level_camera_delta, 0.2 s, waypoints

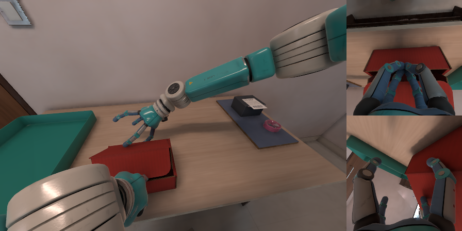R -151 301 290, -79 57 -23, 12 -23 -97, 119, tips 0 -66 123, 65 0 123, 0 66 123, -66 0 123. L -92 324 110, -4 91 41, -65 29 -71, 1, tips 0 7 123, 8 0 123, 0 -7 122, -7 0 124. Base. Head -23 38. Camera 1199, 0 61 79, 100 0 0

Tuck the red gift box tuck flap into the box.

R499499498500499500501t500500500i499500501m500501500r500500500 L493487543534510501499t500496497i494500498m500504498r504500498 B500500500
